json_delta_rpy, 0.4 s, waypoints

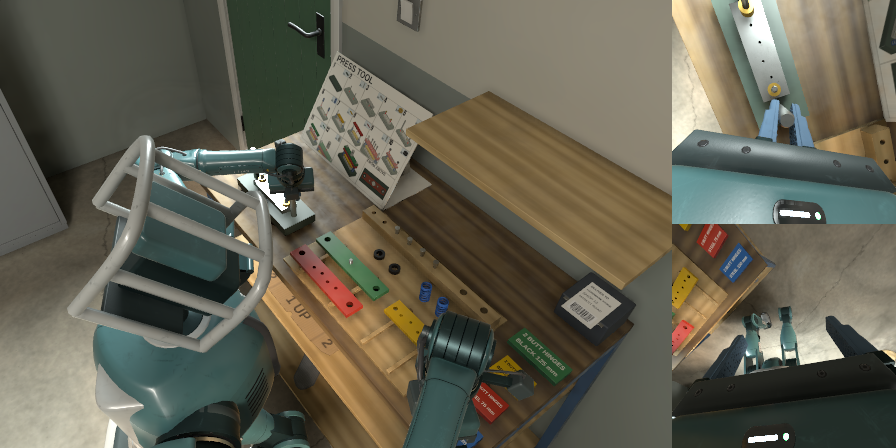R 375 -181 336, 0 0 -100, 0 -100 0, 110. L 230 581 97, 2 41 -91, 100 -4 0, 15. Base. Camera 194 -481 1055, 10 70 -71, 99 -14 0

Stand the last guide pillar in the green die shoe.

{"right": {"position": {"x": -0.1, "y": 0.1, "z": 0.5}}, "left": {"position": {"x": -0.2, "y": 0.1, "z": -1.7}, "rotation": {"roll": 0.0, "pitch": -0.1, "yaw": 0.0}, "grip": 0.07}, "base": {"forward": -0.1, "left": 0.2, "turn_left": 0.0}}
